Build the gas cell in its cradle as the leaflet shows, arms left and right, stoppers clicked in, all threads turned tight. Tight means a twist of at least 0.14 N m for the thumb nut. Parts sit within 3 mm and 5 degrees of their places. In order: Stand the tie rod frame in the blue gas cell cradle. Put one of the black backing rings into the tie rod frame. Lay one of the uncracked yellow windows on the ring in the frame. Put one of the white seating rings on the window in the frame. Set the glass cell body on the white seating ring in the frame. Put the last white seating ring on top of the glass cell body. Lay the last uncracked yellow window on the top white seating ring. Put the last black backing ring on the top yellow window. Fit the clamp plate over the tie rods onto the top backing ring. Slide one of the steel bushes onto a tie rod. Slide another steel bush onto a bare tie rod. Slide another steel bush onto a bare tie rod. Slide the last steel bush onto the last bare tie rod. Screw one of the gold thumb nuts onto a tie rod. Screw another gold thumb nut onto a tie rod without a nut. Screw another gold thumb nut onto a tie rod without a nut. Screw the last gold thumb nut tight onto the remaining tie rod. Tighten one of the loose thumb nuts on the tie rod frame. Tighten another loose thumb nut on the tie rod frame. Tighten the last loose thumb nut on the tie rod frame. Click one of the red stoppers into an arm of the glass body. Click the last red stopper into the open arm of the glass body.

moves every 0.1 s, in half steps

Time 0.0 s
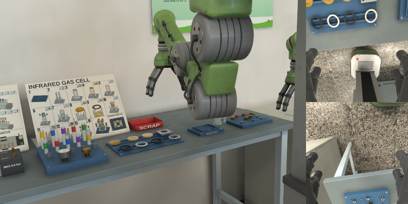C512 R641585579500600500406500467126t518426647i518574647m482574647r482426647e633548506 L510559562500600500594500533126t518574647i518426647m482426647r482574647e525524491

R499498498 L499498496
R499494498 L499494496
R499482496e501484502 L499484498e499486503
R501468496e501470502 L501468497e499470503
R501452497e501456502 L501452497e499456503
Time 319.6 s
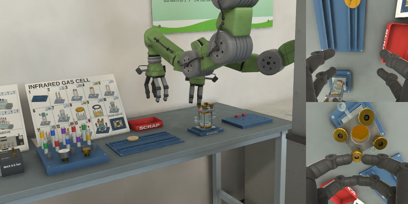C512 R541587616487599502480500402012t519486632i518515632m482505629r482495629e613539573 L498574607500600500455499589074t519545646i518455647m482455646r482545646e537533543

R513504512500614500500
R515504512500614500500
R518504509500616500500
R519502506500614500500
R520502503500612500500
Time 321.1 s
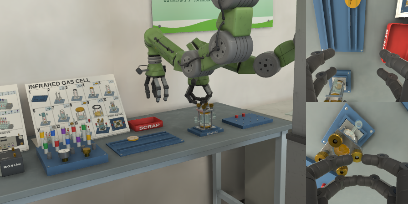C512 R548587620505599512407500536012t518487632i518515632m482505629r482495629e610541573 L498574607500600500455500589074t519545646i518455647m482455646r482545646e537533543

R511502494502548499500
R514502491502590499500
R512502492500574500500
R507502495500530500500
hold
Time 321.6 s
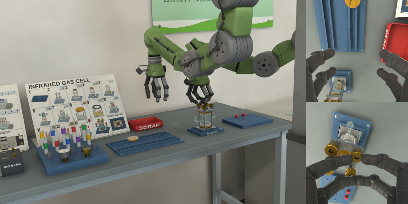C512 R549587618509599509431500572012t518487632i518515632m482505629r482495629e608541573 L498574607500600500455500589074t519545646i518455647m482455646r482545646e537533543

hold
R508502493500550500500
R511502488500592500500
R509502488500576500500
hold
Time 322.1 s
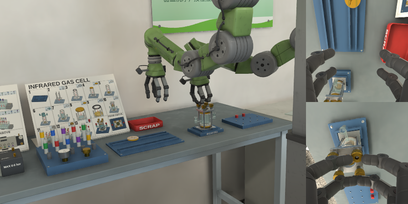C512 R550587617512599504468500595012t518487632i518515632m482505629r482495629e607540574 L498574607500600500455500589074t519545646i518455647m482455646r482545646e537533543

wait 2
Rt500511493i501483490m500487492r500514492
R504500499502494499500t500499500i500499500m500499500r500501500
R501500504502460499500i500501500m500501500r500499500
R499500509500422500500t500498500i500502500m500501500
R495500510500400500500t500497500i500503500m500501499r500499499
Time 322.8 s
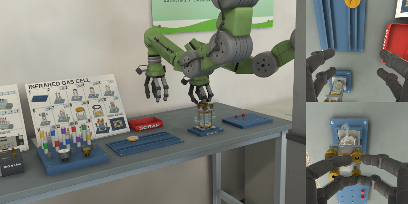C512 R550587618511599508444500583014t518486632i518515632m482507630r482493630e608541574 L498574607500600500455500589074t519545646i518455647m482455646r482545646e537533543

R493498509500394500500t500497500i500503500m500502499r500498499
R489498506500394500500t500497499i500505499m500508500r500492500
R489498504500396500500t500499499i500501499m500508501r500492501
R488498502500396500500t500500499i500499499e509496497
R487498500501396502500t500501500i500497500
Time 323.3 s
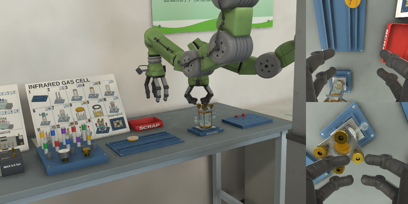C512 R546587620501599513400500504020t518483631i518519631m482514630r482486630e611541572 L498574607500600500455500589074t519545646i518455647m482455646r482545646e537533543

R486498496501394502500t500501500m500502501
R489500493500396500500
R490498491500396500500
R494498489501402502500r500499500
R497498492501436502500
